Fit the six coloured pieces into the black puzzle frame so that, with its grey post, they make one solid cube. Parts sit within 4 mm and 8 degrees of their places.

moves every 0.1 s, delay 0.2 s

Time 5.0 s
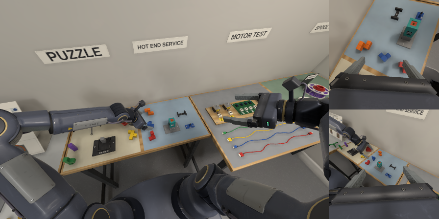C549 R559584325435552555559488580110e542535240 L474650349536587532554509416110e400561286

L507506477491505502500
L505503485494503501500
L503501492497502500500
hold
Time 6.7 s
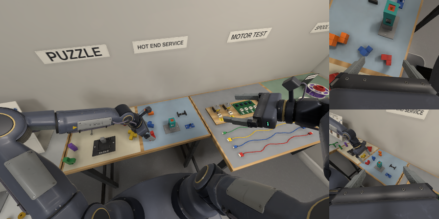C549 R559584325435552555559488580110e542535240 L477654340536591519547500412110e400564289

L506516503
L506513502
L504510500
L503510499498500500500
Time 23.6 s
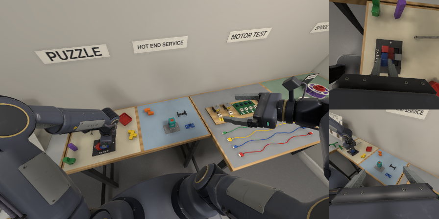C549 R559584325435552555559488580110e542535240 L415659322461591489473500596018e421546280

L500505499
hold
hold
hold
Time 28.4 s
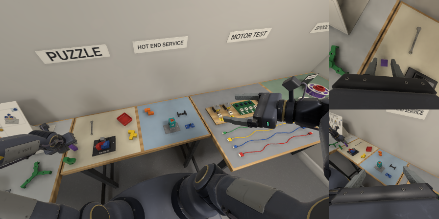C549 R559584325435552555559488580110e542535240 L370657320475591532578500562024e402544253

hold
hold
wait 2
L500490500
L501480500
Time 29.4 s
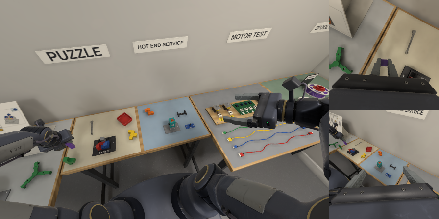C549 R559584325435552555559488580110e542535240 L372645320476591533581500559018e406541245

L541480513500515500500
L546492514500515500500
L546498514500515499500
L542501512500513499500
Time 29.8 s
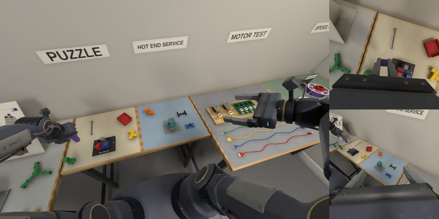C549 R559584325435552556559488580110e542535241 L388636326483591537591500541018e410538240

L533507509500509500500
L522513506500505500500
L511515503
L504515500
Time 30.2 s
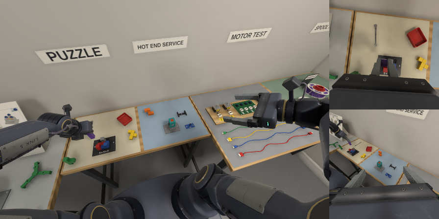C549 R559584325435552556559488580110e542535240 L402639330489591539596500527018e409539244

L501508500
hold
L500499499
hold
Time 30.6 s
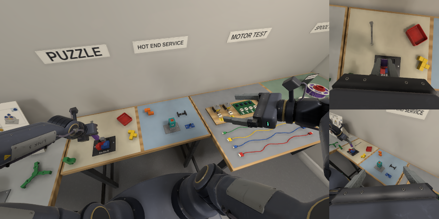C549 R559584325435552556559488580110e542535240 L404643330489591539596500527018e408540247

L500500499
L500502499
L500504499
L500505500
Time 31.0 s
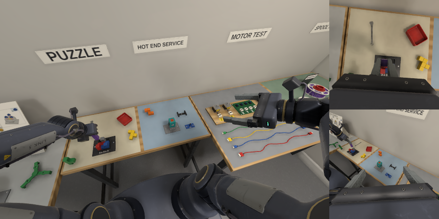C549 R559584325435552555559488580110e542535240 L404644330489591539596500527018e408540247

L500505500
L500505499
L500505499
L500505500
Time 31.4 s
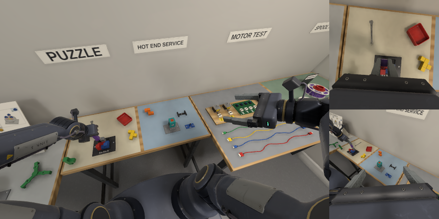C549 R559584325435552555559488580110e542535240 L403646330489591539596500527018e407540249

L501505500
L501504500
L500504500
L500505500
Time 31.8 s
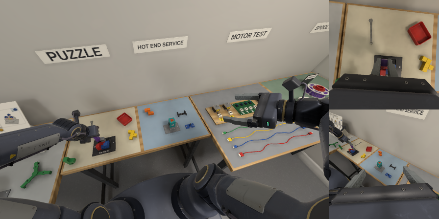C549 R559584325435552555559488580110e542535240 L404649331489591539596500527018e406541251

L500505499
L500505499
L501504499
L502505499
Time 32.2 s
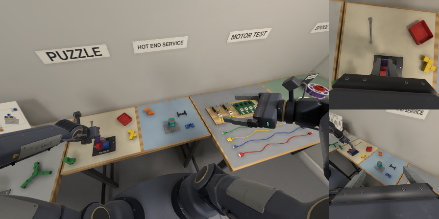C549 R559584325435552555559488580110e542535240 L403651330489591539596500527018e406542253

L502505498
L501505499
L500505499
L500505500
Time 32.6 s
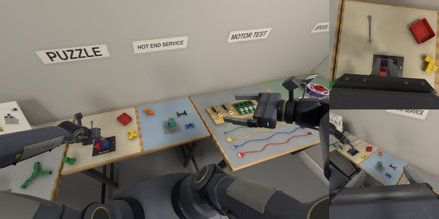C549 R559584325435552555559488580110e542535240 L404654330489591539596500527018e406542254

L500504500
L500502500
hold
L500500499
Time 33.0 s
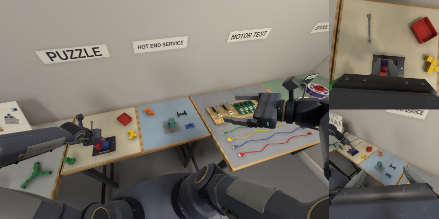C549 R559584325435552555559488580110e542535240 L404655330489591539596500527018e405543256

hold
L500500499500500500510
L500500499500500500508
hold
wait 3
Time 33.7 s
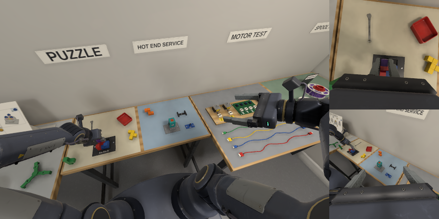C549 R559584325435552555559488580110e542535240 L404655330489591539596500527026e405543256

L501498499
L501491496
L503482494500500500513
L507475499500501500500
L513473508500504500500
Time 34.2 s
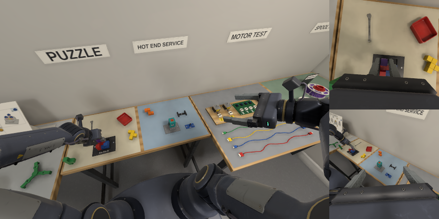C549 R559584325435552555559488580110e542535240 L404653329489591539596500527026e406541252

L524482522500513500500
L535493534501522500500
L539500539500528500500
L541500541500532500500
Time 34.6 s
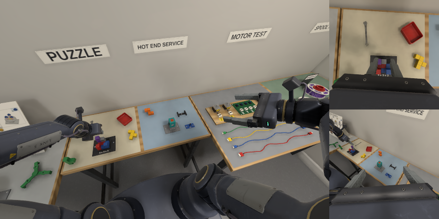C549 R559584325435552556559488580110e542535241 L412644336495591540599500513039e406542254

L541500540501533500500
L541500539501533500500
L541500538501533500500
L542500538501534499500
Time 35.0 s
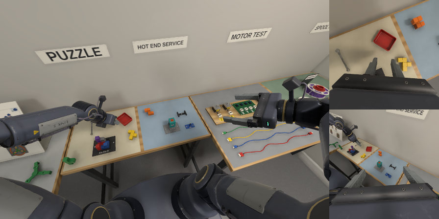C549 R559584325435552556559488580110e542535240 L430644353514591539594500467039e399552270

L541500538501533499500
L540500537501533500500
L539500535501532500500
L537502533501530500500
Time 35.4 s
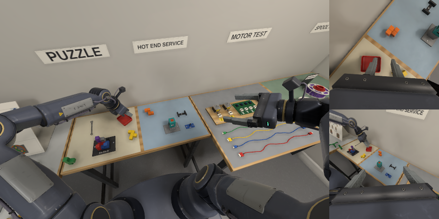C549 R559584325435552556559488580110e542535240 L448644371532591527566499425039e397569291

L531508527501523500500
L526515521501516500500
L519519514501509500500e521519520
L512518508
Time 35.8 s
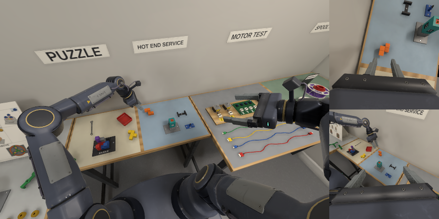C549 R559584325435552556559488580110e542535240 L464648385540591512529500404039e407584308

L505510503
L502503500500500500500
hold
hold
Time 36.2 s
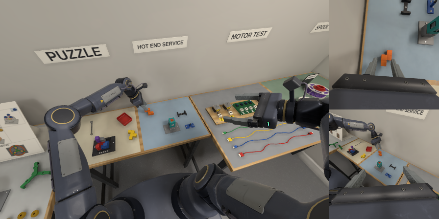C549 R559584325435552555559488580110e542535240 L468654387540591511526500404039e411588311

hold
hold
L499499499
hold
L499499499
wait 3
L503505499
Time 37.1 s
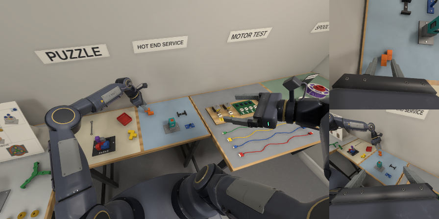C549 R559584325435552555559488580110e542535240 L467653387540591511526500404039e410588311

L505511500
L507514501
L507514501500499500500
L505511500
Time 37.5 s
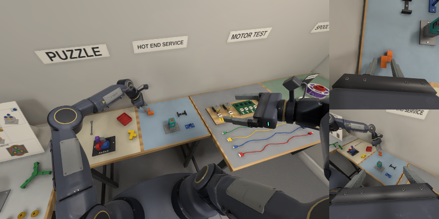C549 R559584325435552555559488580110e542535240 L469658388541591511526500404039e411590312

L504509499
hold
hold
hold
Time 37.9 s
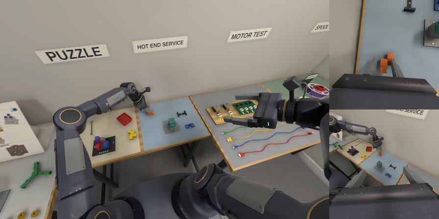C549 R559584325435552555559488580110e542535240 L471662388540591511527500404039e412592313

L500499500501500499470
L500500500
L500500499500500500500
hold
hold
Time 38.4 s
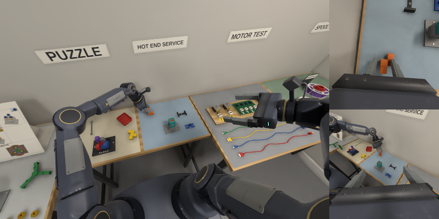C549 R559584325435552555559488580110e542535240 L471662388541590512527500404034e412592313

hold
hold
hold
L499489499
L499478499500499500500
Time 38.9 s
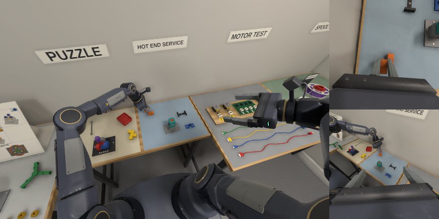C549 R559584325435552555559488580110e542535240 L471662388541591511527500404018e412592313

L498467498500494500500
L497464496500488500500
L492464492500479500500
L487471487500471500500
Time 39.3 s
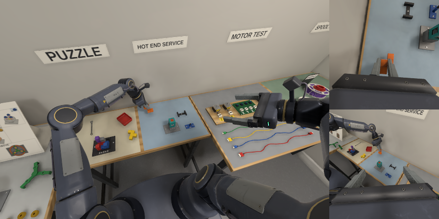C549 R559584325435552555559488580110e542535240 L470650388539591515536500407018e411584310

L482479483500467500500e494456469
L479487481500467500500e499457469
L478493479500467500500
L478496478500467500500
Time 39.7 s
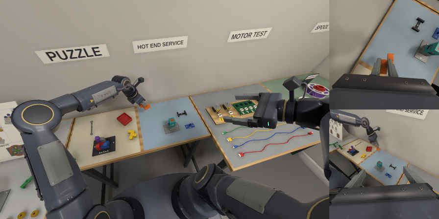C549 R559584325435552555559488580110e542535240 L462640380526591533578500438018e409566297

L478498477500467500500
L477498477499467500500
L477498476499466500500
L477499476500466500500
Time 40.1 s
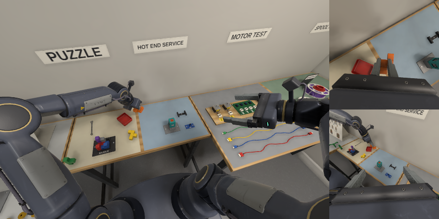C549 R559584325435552555559488580110e542535240 L452639371507591541599500483018e414552286

L477499475500466500500
L477498475500467500500
L477498475500467500500
L477499474500466500500
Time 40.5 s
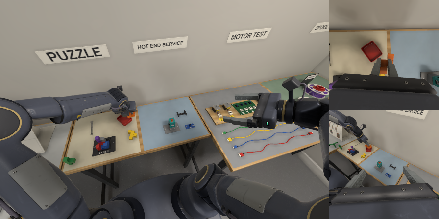C549 R559584325435552555559488580110e542535240 L443639361489591541596500527018e421544278

L477499473499466500500
L477499473499466500500
L478499473500467500500
L478499473500466501500
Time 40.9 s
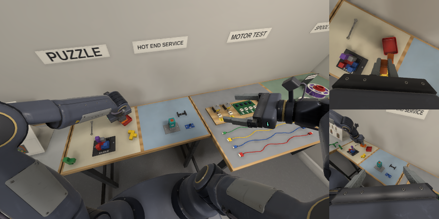C549 R559584325435552555559488580110e542535240 L432639349469591528566500575018e425541273

L479499473500466500500
L479499472500466500500
L480499472500467500500
L480499471500467500500
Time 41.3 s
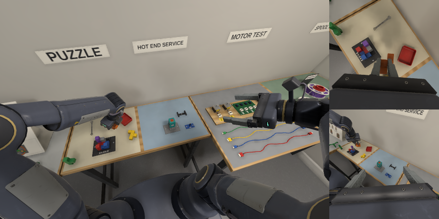C549 R559584325435552555559488580110e542535240 L424639338460591512527499596018e427540271

L481499472499471500500
L481499473499476500500
L481502476500483500500e498498491
L484506479500490500500
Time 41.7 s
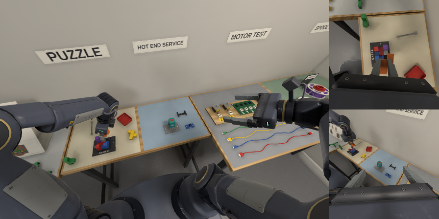C549 R559584325435552555559488580110e542535240 L414639325459591492480500598018e426539269

L490511486500495500500
L495513494
L499509498
hold
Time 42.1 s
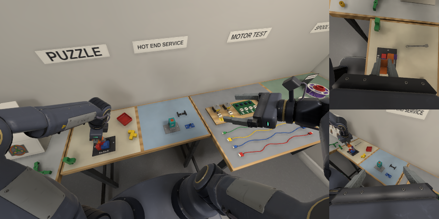C549 R559584325435552555559488580110e542535240 L410643320459591489473500596018e425539268

hold
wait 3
L501500500
hold
hold
